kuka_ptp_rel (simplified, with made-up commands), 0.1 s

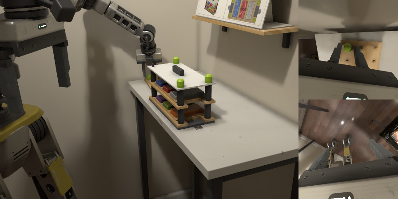R joints 114 56 -93 121 -69 97 -114, 348 -205 295, 0 0 -100, 0 -100 0, 110. L joints 68 105 -106 82 -102 56 -78, 164 706 39, -14 31 -94, 91 42 0, 35. Torso joints 451. Base. Camera 701 -591 465, -36 86 -37, 93 37 -5

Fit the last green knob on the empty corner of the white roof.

L: PTP_REL {A1 -0.08, A2 -0.34, A3 -0.21, A4 -0.41, A5 0.18, A6 -0.27, A7 -0.04}
